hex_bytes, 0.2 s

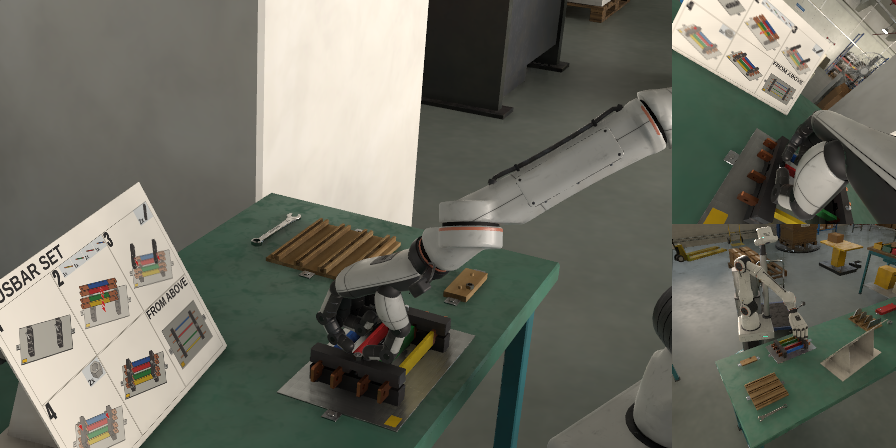R 70 853 1420, -6 100 4, -86 -7 50, 3, tips 24 49 154, 25 85 157, 9 62 105, -14 57 94, -30 55 85. Base. Camera 1772, 2 41 91, 100 -4 0

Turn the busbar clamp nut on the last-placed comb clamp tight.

8037FD813800800800FFF8048338008037C9803800800800800800800800800800800800800
